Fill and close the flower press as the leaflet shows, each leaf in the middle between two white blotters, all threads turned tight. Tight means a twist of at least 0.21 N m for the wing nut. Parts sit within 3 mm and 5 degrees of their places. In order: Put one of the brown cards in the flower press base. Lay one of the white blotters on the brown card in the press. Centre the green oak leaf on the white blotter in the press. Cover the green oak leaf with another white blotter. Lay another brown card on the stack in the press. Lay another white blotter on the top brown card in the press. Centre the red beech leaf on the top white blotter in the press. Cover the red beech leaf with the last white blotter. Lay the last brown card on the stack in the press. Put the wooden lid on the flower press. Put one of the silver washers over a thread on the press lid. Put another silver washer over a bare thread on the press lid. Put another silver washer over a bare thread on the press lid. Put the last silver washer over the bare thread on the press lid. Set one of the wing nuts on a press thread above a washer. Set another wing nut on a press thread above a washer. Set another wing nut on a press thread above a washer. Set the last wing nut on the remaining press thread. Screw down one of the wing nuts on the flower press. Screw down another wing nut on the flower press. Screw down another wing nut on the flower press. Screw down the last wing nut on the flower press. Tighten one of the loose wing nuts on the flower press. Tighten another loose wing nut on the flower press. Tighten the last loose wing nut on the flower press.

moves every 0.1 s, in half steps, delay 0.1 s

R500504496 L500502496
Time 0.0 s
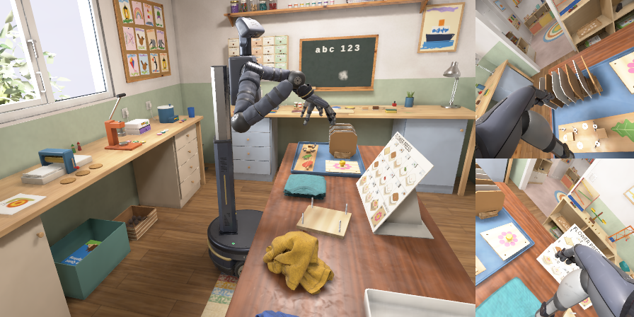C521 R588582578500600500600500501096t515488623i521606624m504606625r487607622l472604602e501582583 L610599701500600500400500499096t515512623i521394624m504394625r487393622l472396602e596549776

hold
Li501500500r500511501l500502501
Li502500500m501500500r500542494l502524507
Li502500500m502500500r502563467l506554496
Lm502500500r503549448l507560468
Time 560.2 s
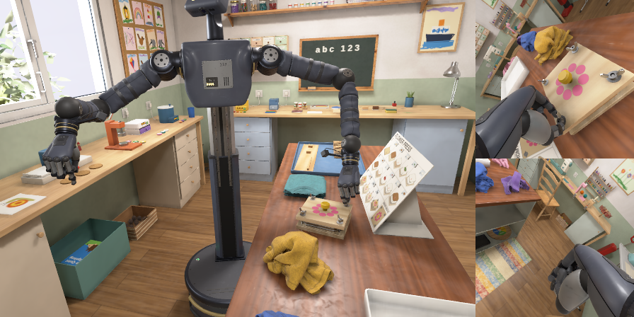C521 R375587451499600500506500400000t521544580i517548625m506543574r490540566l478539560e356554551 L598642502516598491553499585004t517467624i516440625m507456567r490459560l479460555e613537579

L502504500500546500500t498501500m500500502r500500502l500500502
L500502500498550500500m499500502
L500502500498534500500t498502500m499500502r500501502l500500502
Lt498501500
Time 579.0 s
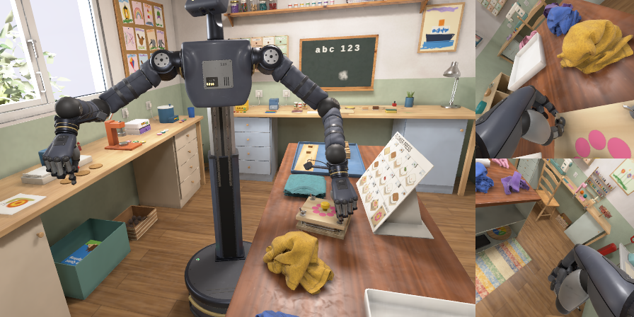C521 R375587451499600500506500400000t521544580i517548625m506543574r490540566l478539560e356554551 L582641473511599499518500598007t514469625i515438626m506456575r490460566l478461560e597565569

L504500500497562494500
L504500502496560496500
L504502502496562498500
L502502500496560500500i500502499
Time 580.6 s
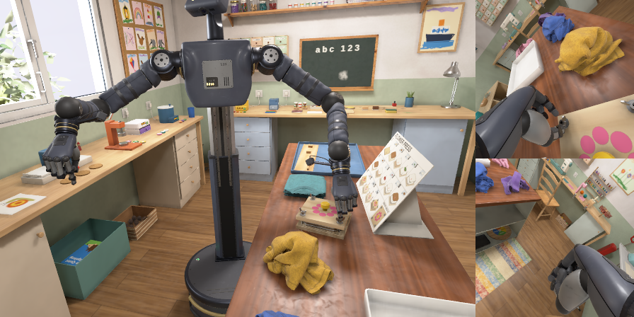C521 R375587451499600500506500400000t521544580i517548625m506543574r490540566l478539560e356554551 L582638473508600499511500599009t515470625i515437625m506456575r490460566l478461560e599562569

L506492501494392518500r500499500
L506498501490390517500r500500501
L504504502488390515500
L502506504487390511500e418556474
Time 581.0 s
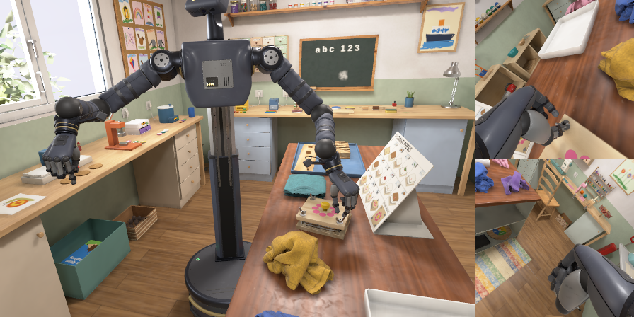C521 R375587451499600500506500400000t521544580i517548625m506543574r490540566l478539560e356554551 L582635472496600496440500580006t515468625i515438625m507456574r490459566l478461560e588575572

L499506506487390507500
L498504504490390503500
L496506502494388499500
L494506499496388500500e411498405
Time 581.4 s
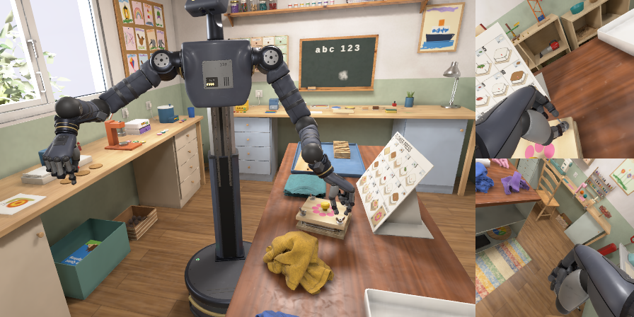C521 R375587451499600500506500400000t521544580i517548625m506543574r490540566l478539560e356554551 L583635473498598483401500512007t515468625i515438625m507456574r490460567l478461560e570586565

L494504497500390500500
L496504498506390503500
L492518497506418503500
L492536497504462500500
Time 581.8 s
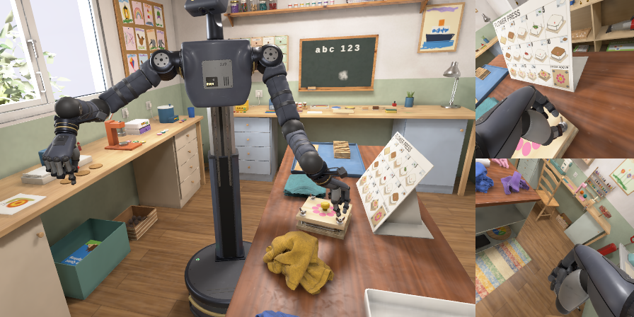C521 R374587451499600500506500400000t521544580i517548625m506543574r490540566l478539560e356553551 L583636473512598486429499429007t515468625i515438625m507456574r490460567l478461560e550579539

L498538502
L500520502
hold
L500502498500500502500
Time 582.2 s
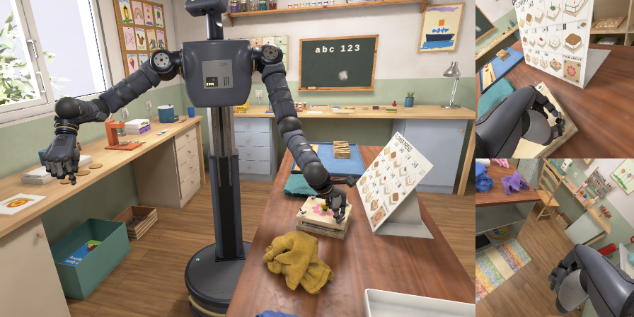C521 R375587451499600500506500400000t521544580i517548625m506543574r490540566l478539560e356553551 L582641473514598489436500424007t515468625i515438625m507456574r490460567l478461560e549578536

hold
L504502498500528500500
L508502501498572498500
L506504505496602498500e563554617
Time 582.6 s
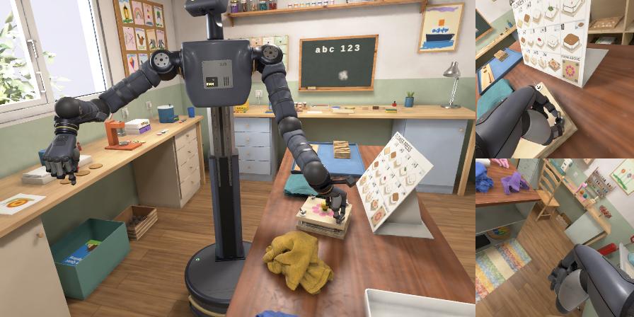C521 R374587450500600500506500400000t521544580i517548625m506543574r490540566l478539560e356553551 L582641473512598488430500428007t515468625i515438626m507456574r490460567l478461560e550579539

L506502503498614500500
L504504498504620500500
L504504496510622499500e600484584
L503504494514620497500
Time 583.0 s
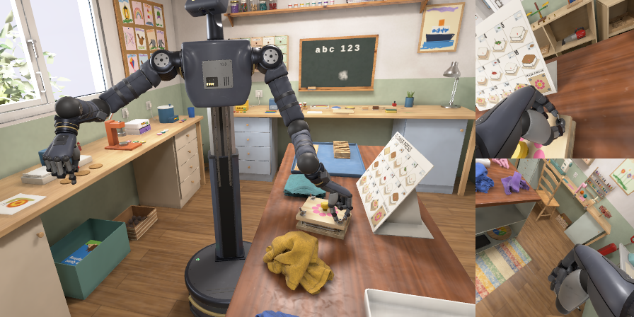C521 R375586451500600500506500400000t521544580i517548625m506543574r490540566l478539560e356554551 L583641473500598483400501501008t516469625i515437626m507456574r490460567l478461560e565587562

L501504494515620493500
L498502496513620489500e596438525
L498502496512618485500t499500499
L498502496510614483500t499500499i500502499
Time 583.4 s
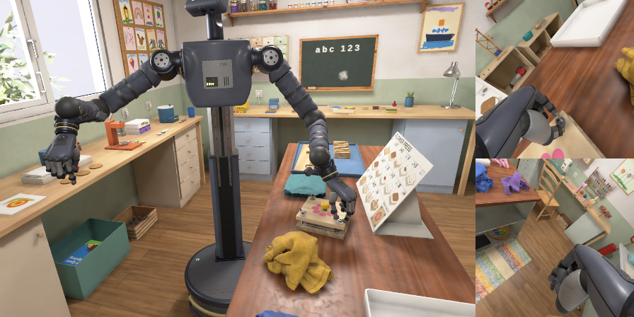C521 R375587451500600500506500400000t521544580i517548625m506543574r490540566l478539560e356553551 L582641473497600497437501578008t515469625i515436626m507456574r490460567l478461560e585577572

L498502498506606484500i500503499
L498502500501596486500
L500502500497580488500m499500500r500500499
L502502502497568492500t501495499i501506498m499500498r500500498l501499499e531442471
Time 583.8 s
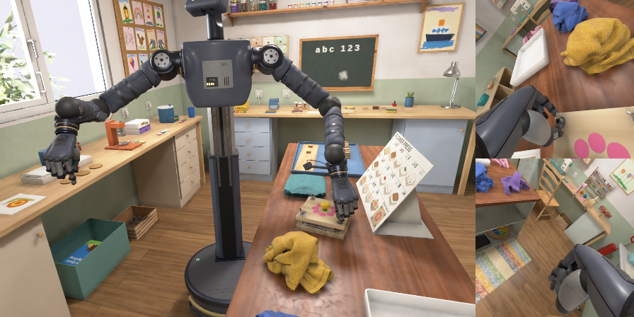C521 R375587450499600500506500400000t521544580i517548625m506543574r490540566l478539560e356553551 L582641473509600500511499599007t515469624i515437625m507456575r490460567l478461560e598563569

L502502502497560494500t501493498i501507498m500500497r500500497l501500497
L504502500496556496500t501496499i501504499m500500497r500500497l501500497
L502502502496556496500t499499500i500502500m500500497r500500497
L502502502496558498500t499500500i500501500m500500497r500500497l500499498
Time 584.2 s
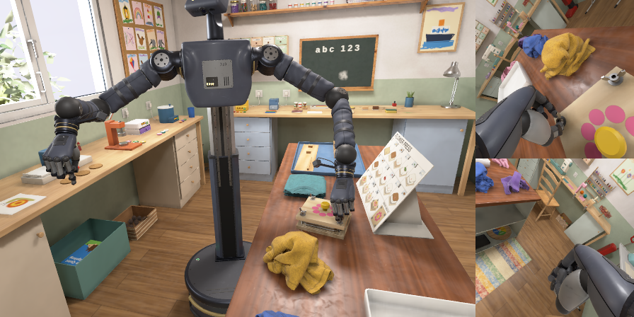C521 R375587451499600500506500400000t521544580i517548625m506543574r490540566l478539560e356553551 L582641473513599492554500584003t516466623i516440624m506456572r490460564l479461557e602555563

L500502500496558498500m500500497r500499498
L500502500498542500500t498499500i500503499
L500502500500516500500t499499500
L502502498502484500500i500501500
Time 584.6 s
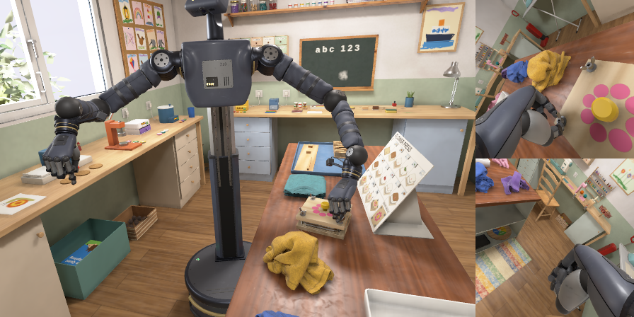C521 R375587451499600500506500400000t521544580i517548625m506543574r490540566l478539560e356553551 L582641473511598485581500558004t516467624i516440625m506456569r490459561l479460555e600557561

L502502498502456500500t500500499i500499500m500500501r500501500
L502500498502444502500t500501500i500498501
L500496498502444504500
L500494498503446506500t500502500i500497500m500500502r500500502l500500502e509496515
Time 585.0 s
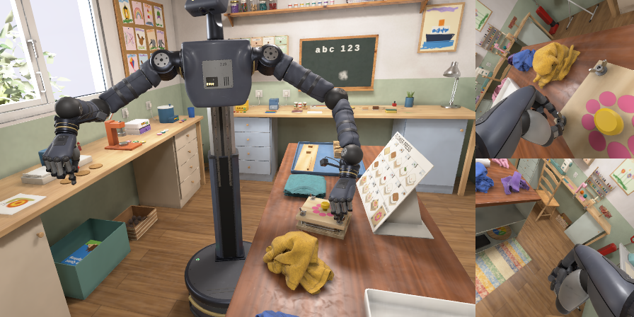C521 R375587451499600500506500400000t521544580i517548625m506543574r490540566l478539560e356553551 L582641473513599489564499576004t516467623i516440625m506456569r490460561l479460555e602555563

L500492496503446506500t499502501i499498500m500501503r500500503
L500492498503442508500i499498500m500501503r500499503
L502488496501432510500t499502501m500500502r500500502l500500502
L504488498501420512500t500499500i500501500m500500502r500500502
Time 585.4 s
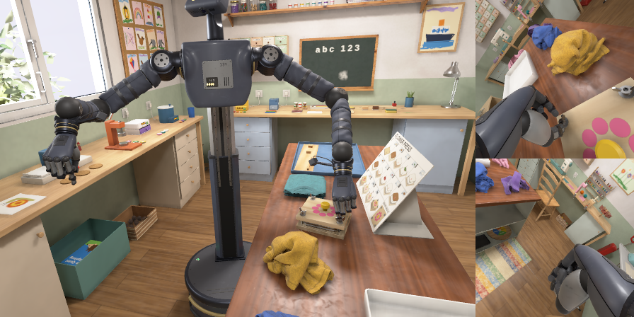C521 R375587450499600500506500400000t521544580i517548625m506543574r490540566l478539560e356554551 L582639473511599497529500596008t515469624i515437625m506457572r490460564l479460557e603556566

L506488497498406516500t500499500i500501500
L506490499496396518500l500500501
L506496501492392517500
L504502502488390515500l500501501
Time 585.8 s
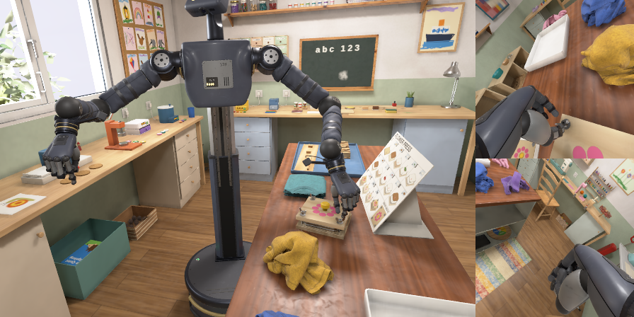C521 R375586451499600500506500400000t521544580i517548625m506543574r490540566l478539560e356554551 L582636473500600500464500593007t515469624i515438625m507457574r490460566l478460559e596566570

L504506504487390513500
L501506506487390509500e421554468
L498504504489390505500
L496504502492388501500l501500500
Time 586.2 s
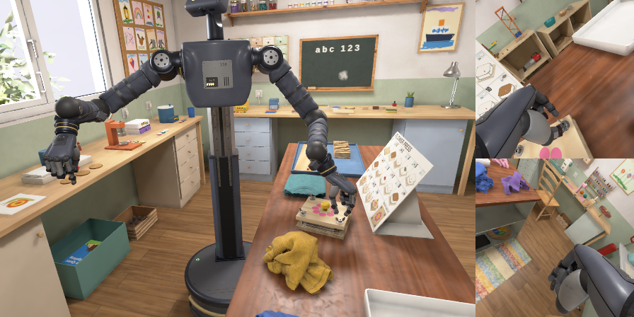C521 R375586451499600500506500400000t521544580i517548625m506543574r490540566l478539560e356554551 L583635473494599487408500539007t515469624i515438625m507457574r490460566l478461560e581580568

L494506499496388500500e408516415
L494506499498390500500
L496504498502390500500
L494510497506402503500
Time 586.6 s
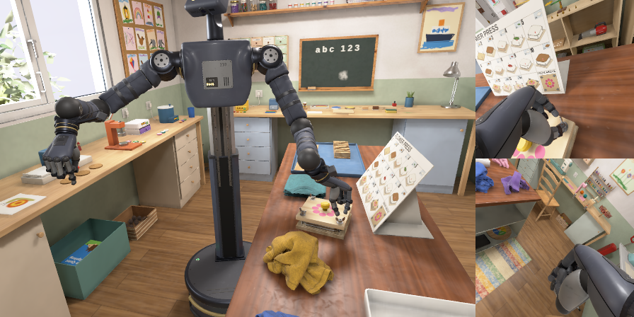C521 R375587451499600500506500400000t521544580i517548625m506543574r490540566l478539560e356554551 L583635473507598481408499460007t515469624i515438625m507457574r490460566l479461560e563584552

L492528497506444503500
L496540500504496500500
L504530502498552498500
L506510503496592500500e559542600
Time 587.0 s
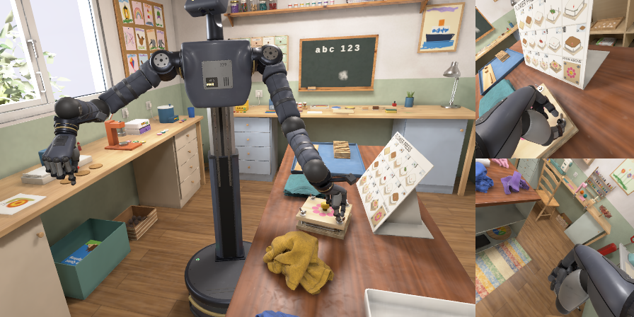C521 R374587450499600500506500400000t521544580i517548625m506543574r490540566l478539560e356554551 L582640473513598489433500426007t515469624i515438625m507457574r490460566l479461560e553578538

L504502504500608500500e582530610
L504502500502612500500
L502504496506612501500
L502504496510610499500e594470567
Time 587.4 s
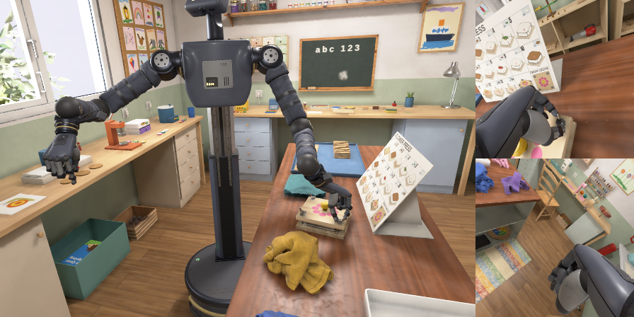C521 R375586451500600500506500400000t521544580i517548625m506543574r490540566l478539560e356554551 L583641473503598482401501489008t516470625i515437626m507457574r491460566l479461560e567585559

L500504496512610497500
L500502496515610493500t498499500
L498502496513610489500i500502500
L498502496511610487500t498499499e572432503
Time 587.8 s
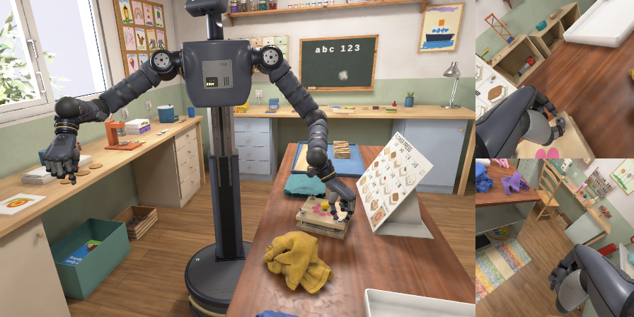C521 R375586451500600500506500400000t521544580i517548625m506543574r490540566l478539560e356554551 L583641473495600493424501564008t516469625i515437626m507457574r490460566l479461560e585577569

L496502498510610483500t498499499
L498502498506606482500
L498502500501594486500i501502499
L500502500497580490500
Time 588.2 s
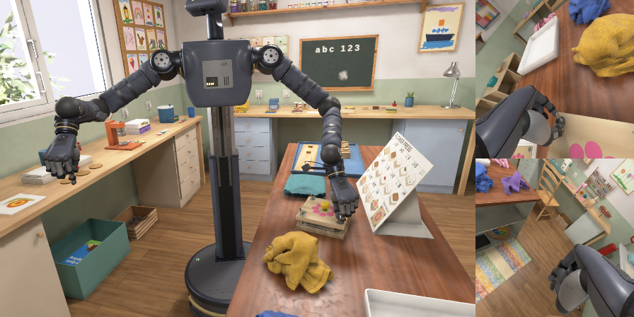C521 R375587451499600500506500400000t521544580i517548625m506543574r490540566l478539560e356553551 L582641473507600501493499600007t514468624i515437626m507457574r490460566l479461560e598563568

L500502500497570492500i500502499
L502500502497560494500i500502499
L502500502496554496500t500499500e512468477
L502500500496550496500
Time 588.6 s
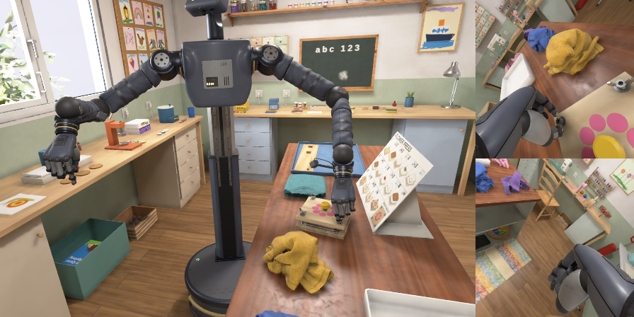C521 R375587451499600500506500400000t521544580i517548625m506543574r490540566l478539560e356553551 L582642473513599494544500590007t514469624i515438625m507457574r490460566l479461560e603554563

L502502500496552496500t501496499i501505499m500500499r500500499l500500499
L502502502498558498500t500492498i501508498m500500497r500500497l500500497
L500502500498550500500t500494498i501506498
Lt499499500i500502500m500500497r500500497l501500497
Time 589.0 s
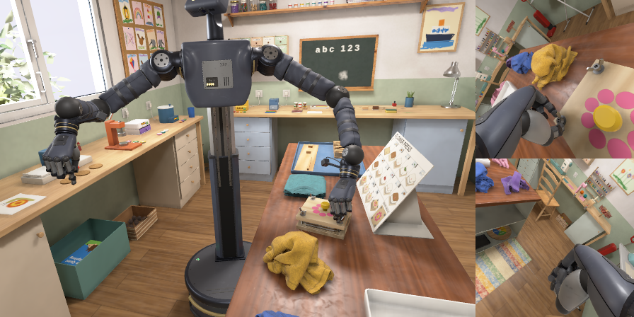C521 R375587451499600500506500400000t521544580i517548625m506543574r490540566l478539560e356554551 L582641473512598487575499566003t516466624i516440625m507456573r491460564l479461558e602554561

L500502500m500500497r500500497
L500502500500502500500m500500497r499499498l500499498
Lt499498500i500502500
hold
